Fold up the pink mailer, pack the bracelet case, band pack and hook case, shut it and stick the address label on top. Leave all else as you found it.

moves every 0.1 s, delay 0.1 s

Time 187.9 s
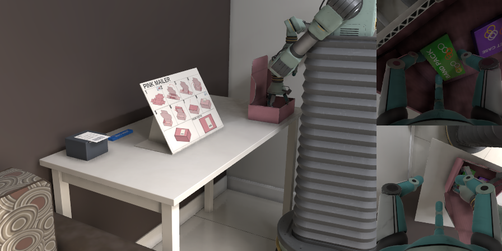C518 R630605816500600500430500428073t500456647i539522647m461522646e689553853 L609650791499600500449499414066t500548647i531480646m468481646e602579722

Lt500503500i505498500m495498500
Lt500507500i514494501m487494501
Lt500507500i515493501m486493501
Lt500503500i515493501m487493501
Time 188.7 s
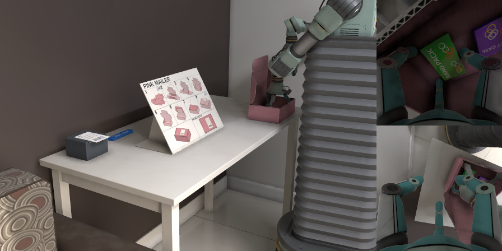C518 R630605816500600500430500428073t500456647i539522647m461522646e689553853 L609650791500600500449500414095t500552647i550472646m450472646e601579721

Li500500501m501500500
L500498498i499500501m502501500
L500492498i497501501m503502500
L500483498i497501500m504502500
L500470499i496502500m504502500
L501459499
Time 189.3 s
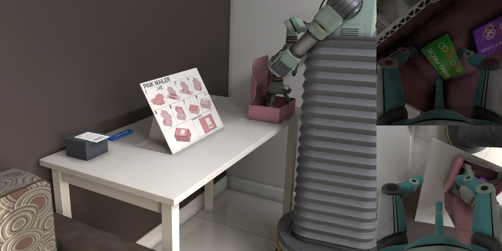C518 R630605816500600500430500428073t500456647i539522647m461522646e689553853 L609648791500600500449500414092t500551647i548472647m452473646e601579721

L501449499i497502500
L501445499i498501500
L501458499
hold
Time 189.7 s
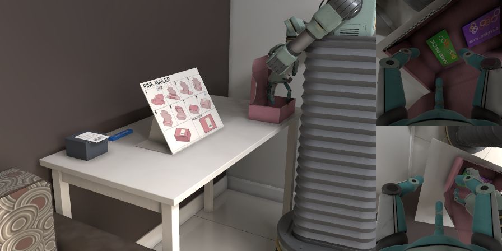C518 R630605816500600500430500428073t500456647i539522647m461522646e689553853 L609633791499600500449500414088t500551647i545474647m455474646e595575721

hold
hold
hold
R496482512t500496499i502502499m497502500 L494496474500498500500
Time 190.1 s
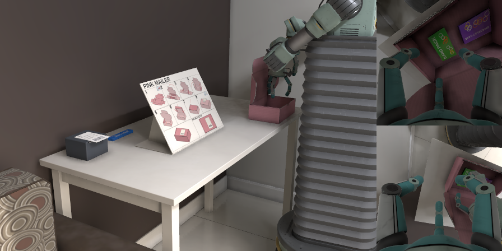C518 R630605816500600500430500428073t500456647i539522647m461522646e689553853 L609628791499600500449500414088t500551647i545474647m455474646e594573722

R492466526 L488494450500495500500
R488451539t500497500i502502500 L481493429500492500500e463509439
R487449540 L481492425500491499500e464506435
R487448540 L480492424500491499500e467502434
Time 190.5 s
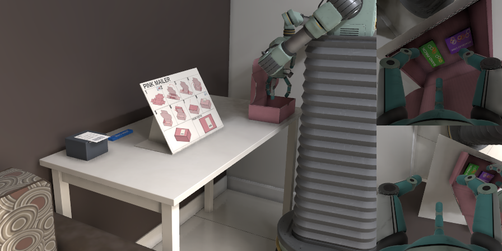C518 R627594825500600500430500428079t500452646i541524646m459523646e689546856 L605626775499600500454500411088t500551647i545474647m455474646e586575711

R488449541 L481490426500491500500e469496434
R488449542 L479488427499491500500e472492433
R488452539 L478486428499491500500e475487432
R492466527 L476484429499491500500e479484431
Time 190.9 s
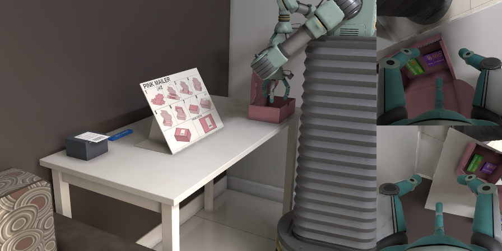C518 R623577840500600500430500428080t500452647i541524647m459524646e689535859 L598623751500600501464500407088t500551647i545474647m455474646e575575688

R496482513 L474482430500491500500e483481429
R500494502 L473480431500491500500e488478428
L473480431499491500500e493476427
L473479431499492500500e498473427
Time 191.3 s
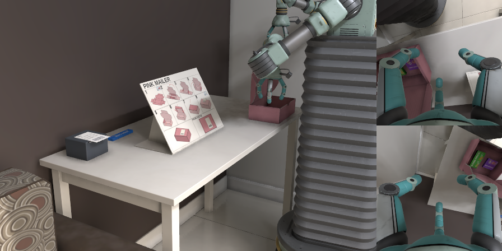C518 R621571845500600500430500428080t500452647i541524647m459524646e687531860 L589618727499600501474501404088t500551647i545474647m455474646e569569663

L473479431499492500500e504471426
L473479432500492500500e510469426
L473479432500491500500e516466427
L472479432500491500500e522463430
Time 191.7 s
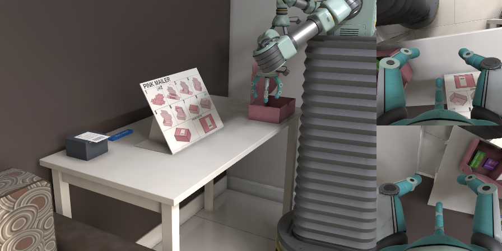C518 R621571845500600500430500428080t500452647i541524647m459524646e687531860 L579611704499600500483500401088t500551647i545474647m455474646e569559638

L474480435499491500500e524463437
L482485454
L491492476
hold
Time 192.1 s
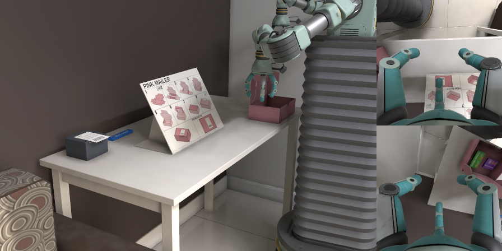C518 R621571845500600500430500428080t500452647i541524647m459524646e687531860 L571605684500600500492500400088t500551647i545474647m455474646e577547615

L500499500500500500500
hold
L501499500
hold
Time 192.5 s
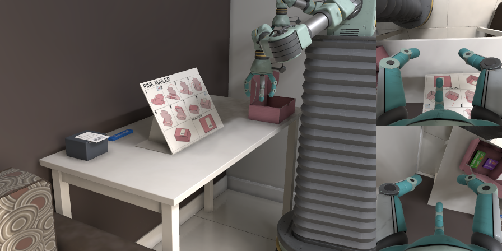C518 R621571845500600500430500428080t500452647i541524647m459524646e687531860 L570605684500600500492500400088t500551647i545474647m455474646e578546614

B501504506
B502511517
B503520531
B504528544
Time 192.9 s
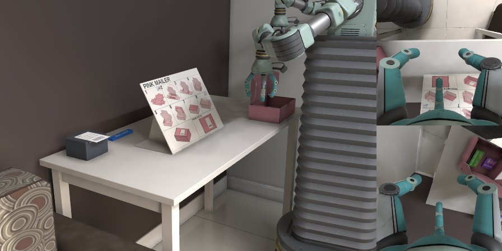C518 R617572843500600499432499426080t500452647i541524647m459524646e684531859 L571604680499600499495499400088t500551647i545474647m455474646e579546611

B506535555
B507541565
B507546572
B506550578
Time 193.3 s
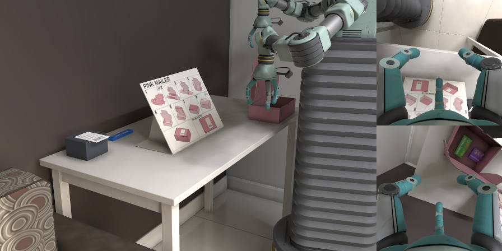C518 R589571818500600500445500417080t500452647i541524647m459524646e655531847 L569605651500600500511500401088t500551647i545474647m455474646e588546587

R503498500 B506553582
L503498499 B507554584
B507553583
B506551580
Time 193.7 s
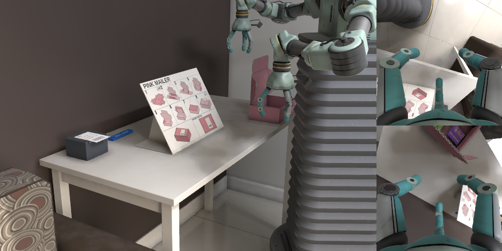C518 R558571778500600500465500406080t500452647i541524647m459524646e617531822 L577605610500600500533500406088t500551647i545474647m455474646e609546553

B506547575
B506543567
B506537558
B505530547
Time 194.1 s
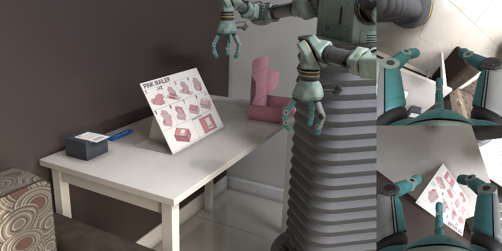C518 R538571736500600500485500401080t500452647i541524647m459524646e587531791 L591605576500600500552500414088t500551647i545474647m455474646e635546526

B504522535
B502514522
B501506510
B505500508
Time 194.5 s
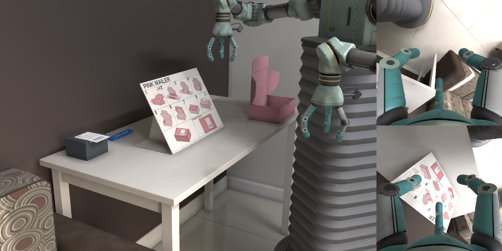C518 R533571717500600500494500400080t500452647i541524647m459524646e574531773 L599605562500600500559500419088t500551647i545474647m455474646e649546515

B512497516
B521497529
B530497541
B538497551
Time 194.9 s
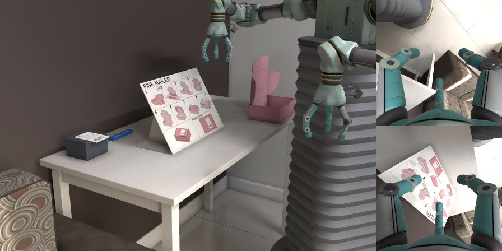C518 R525571711500600499499499400080t500452647i541524647m459524646e564531768 L599604560500600499563500423088t500551647i545474647m455474646e652546514

B545496560
B549496568
B553496574
B556496578
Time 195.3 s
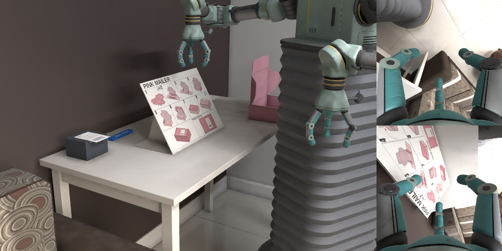C518 R498571682500600500516500401080t500452647i541524647m459524646e531531748 L598605546500600500576500435088t500551647i545474647m455474646e657546511

B558496579
B558496579
B556496577
B554496574
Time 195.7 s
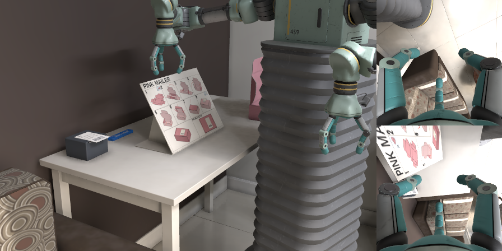C518 R474571642500600500537500407080t500452647i541524647m459524646e491531713 L601605531500600500588500453088t500551647i545474647m455474646e667546509

B549497568
B544497561
B537497551
B530497541
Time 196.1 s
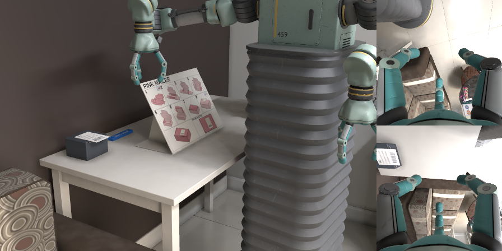C518 R460571603500600500554500416080t500452647i541524647m459524646e464531676 L606605517500600500595500470088t500551647i545474647m455474646e676546509

B521498530
B512498518
hold
hold
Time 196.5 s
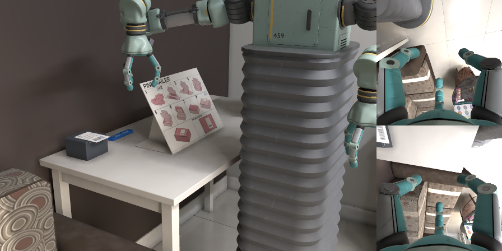C518 R457571587500600500560500420080t500452647i541524647m459524646e453531656 L609605513500600500597500477088t500551647i545474647m455474646e680546510

hold
hold
hold
hold
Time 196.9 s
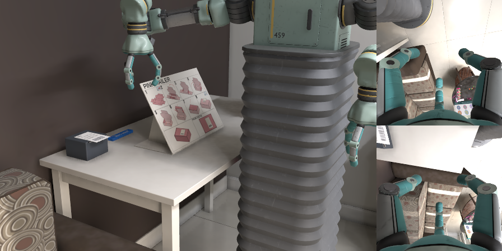C518 R458571589500600500560500420080t500452647i541524647m459524646e453531656 L609604514500600500597500477088t500551647i545474647m455474646e679546510

hold
hold
hold
R490519511500499500500
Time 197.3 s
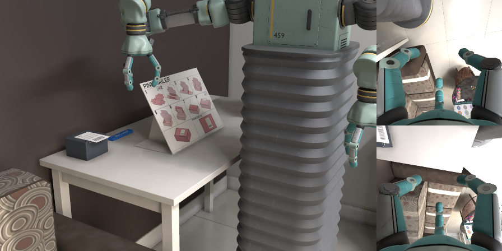C518 R457571588500600500560500420080t500452647i541524647m459524646e453531656 L609605513500600500597500477088t500551647i545474647m455474646e679546509

R479540519500497500500
R468558527500496500500
R466561530500495500500
R465560531500495501500
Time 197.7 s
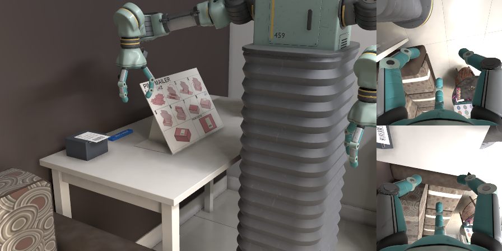C518 R451584594501600500562500422080t500452647i541524647m459524646e455536662 L609605513500600500597500477088t500551647i545474647m455474646e679546509

R466558532500495501500e513521523
R466553535500496501500e513517522
R465547539500496501500 L501499500
R464537544500496501500
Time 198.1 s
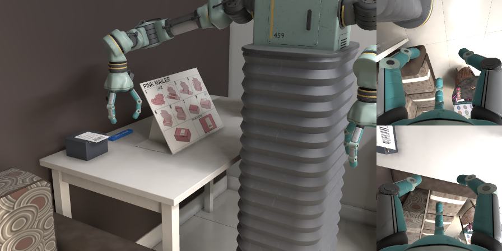C518 R438604605501600500566500425080t500452647i541524647m459524646e460542671 L609605513500600500597500477088t500551647i545474647m455474646e679546509

R462529550500495501500
R462519555499495501500
R461513560499495500500
R460507562500495501500
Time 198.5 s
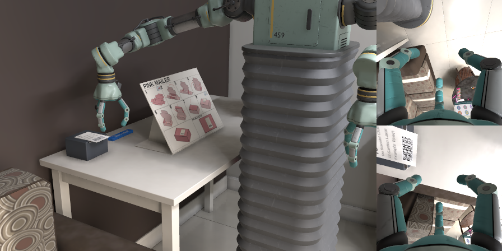C518 R425615622500600500570500429080t500452647i541524647m459524646e463541678 L609605513500600500597500477088t500551647i545474647m455474646e679546509

R460505564500495501500
R463504564500495501500e503491511
R467505565500496500500
R477506565500496500500
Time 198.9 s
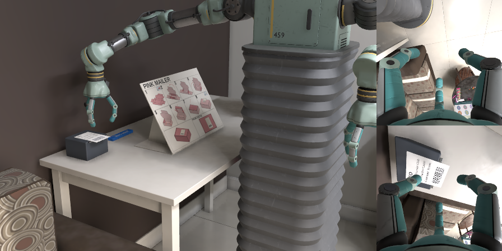C518 R412617643500600499574499433080t500452647i541524647m459524646e464534684 L609605513500600500597500477088t500551647i545474647m455474646e679546509

R487507565500496500500
R499506559500496501500e500469511
R506504550500496501500e492455501
R511504543501496500500
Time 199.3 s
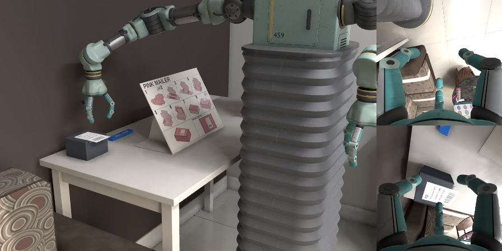C518 R407620665501600499577499436080t500452647i541524647m459524646e465530688 L609604513500600500597500477088t500551647i545474647m455474646e679546509

R514504542501497500500
R518505544501497500500
R520504546
R520503543500498501500
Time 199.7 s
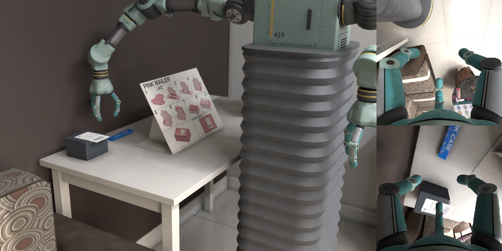C518 R411622679501600500579500439080t500452647i541524647m459524646e461515684 L609605513500600500597500477088t500551647i545474647m455474646e679546509

R519503538500498501500
R517503532500498500500
R515502529500498500500
R514502527500498500500
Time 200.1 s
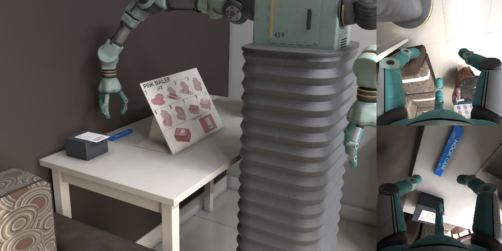C518 R417624691500600500581500441080t500452647i541524647m459524646e462511685 L609604513500600500597500477088t500551647i545474647m455474646e679546509

R514502526500498500500
R514503524
R513503524
R512502523501498500500
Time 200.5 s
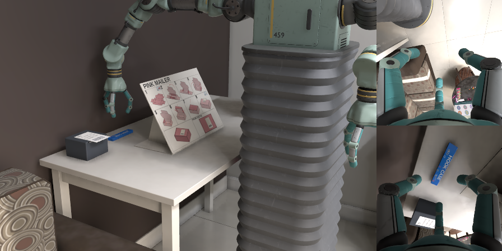C518 R421625700500600499582500442080t500452647i541524647m459524646e464511689 L609605513500600500597500477088t500551647i545474647m455474646e679546509

R511502523
R511501522500498500500
R510501519500499500500
R508501513
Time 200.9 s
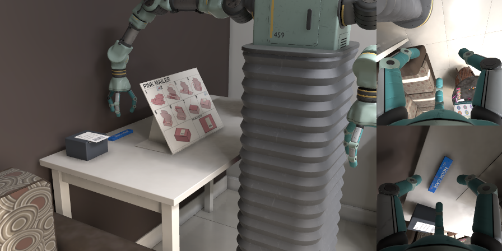C518 R424626707500600500583500444080t500452647i541524647m459524646e467513693 L609605513500600500597500477088t500551647i545474647m455474646e679546509

hold
hold
hold
hold
hold
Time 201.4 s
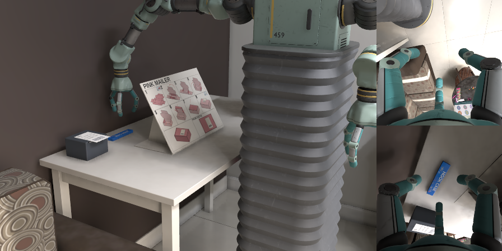C518 R426627710500600500583500444080t500452647i541524647m459524646e468514696 L609605513500600500597500477088t500551647i545474647m455474646e679546509

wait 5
R501498500e502502505
Re504502507
hold
Re506504507 Le499500500
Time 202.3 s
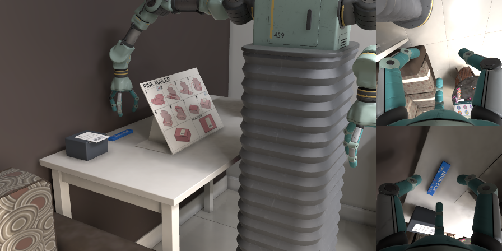C518 R426627709500600500583500444080t500452647i541524647m459524646e469514697 L609605513500600500597500477088t500551647i545474647m455474646e679546509

hold
Re507505509 Le498500500
Re507505508
Re509507510 Le499502500
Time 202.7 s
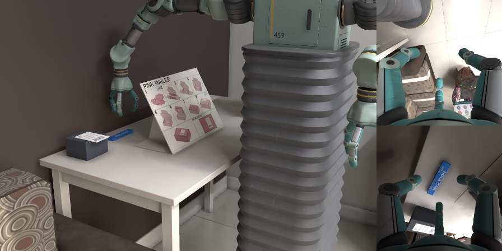C518 R426627709500600500583500444080t500452647i541524647m459524646e471515699 L609604513500600500597500477088t500551647i545474647m455474646e679546509

Re509507509
Re510508510
Re509508509
Re509511510
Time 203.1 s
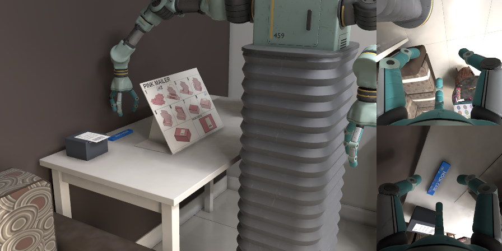C518 R426627710500600500583500444080t500452647i541524647m459524646e474517703 L609604513500600500597500477088t500551647i545474647m455474646e679547509

Re510511510
Re511511510
Re513513511
Re514515511
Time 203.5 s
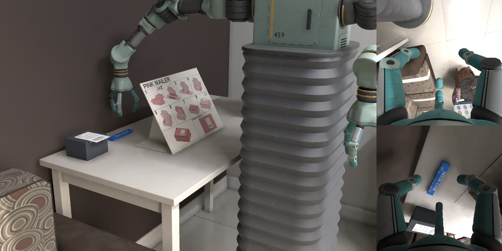C518 R426627710500600500583500444080t500452647i541524647m459524646e478520706 L609605513500600500597500477088t500551647i545474647m455474646e679546510

Re515518511
Re513519509
Re513520508
Re514521507
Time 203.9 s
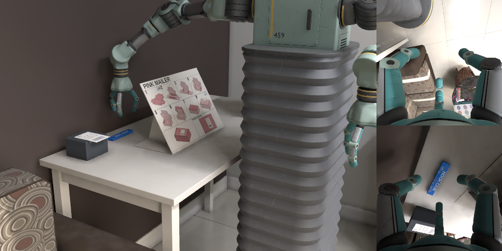C518 R426627709500600500583500444080t500452647i541524647m459524646e483526710 L609604513500600500597500477088t500551647i545474647m455474646e679547510

Re513523506
R501498500e512524504
Re513525503
Re512527501
